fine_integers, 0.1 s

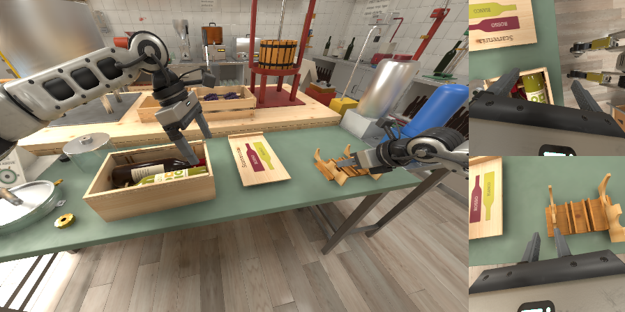R 520 -364 105, 61 18 -77, 28 -96 0, 28. L 454 91 218, -4 -34 -94, -99 14 0, 104. Base. Camera 126 1 449, 78 1 -63, 1 -100 0
51974,-36370,10500,-28435,-4052,-10151,2817,45379,9127,21783,18792,-21570,3337,10382,0,0,0

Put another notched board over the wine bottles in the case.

52541,-37818,10065,-28502,-3059,-10898,2817,45384,9137,21777,18794,-21573,3333,10382,-15,-2,1
